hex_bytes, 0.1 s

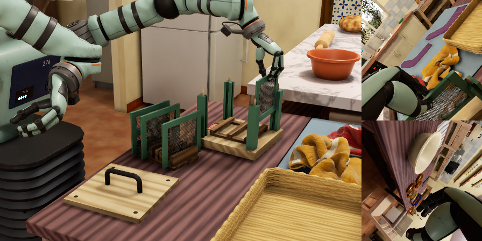R -289 324 792, -81 34 -48, 54 12 -83, 33, tips 12 16 104, 18 62 105, 3 62 105. L 232 356 1213, 1 100 0, -85 1 53, 1, tips 13 -31 104, 18 -44 106, 3 -45 105. Base. Camera 564, 0 37 93, 100 0 0

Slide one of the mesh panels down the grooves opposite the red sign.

80080080080080080097E80080080080080080080080080080680289F800800800FE380F805806800800800800800800800800800
